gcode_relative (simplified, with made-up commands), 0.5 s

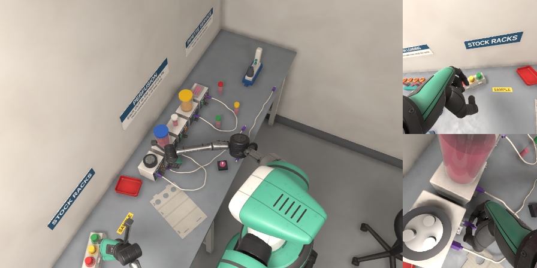R 624 -142 33, 21 45 -87, -5 -88 -46, 2, tips 18 33 107, 19 58 109, 6 44 66, -10 41 59, -22 41 54. L 548 318 263, 16 -33 -93, -91 -42 0, 16, tips 17 -25 106, 17 -69 107, 6 -44 74, -10 -41 66, -21 -39 60. Base. Camera 44 479 1594, 28 -48 -83, -88 -47 -3

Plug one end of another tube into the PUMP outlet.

T1 G91 G1 X7.5 Y0.3 Z0.1 A2.6 B-0.3 C-0.2 S0.0
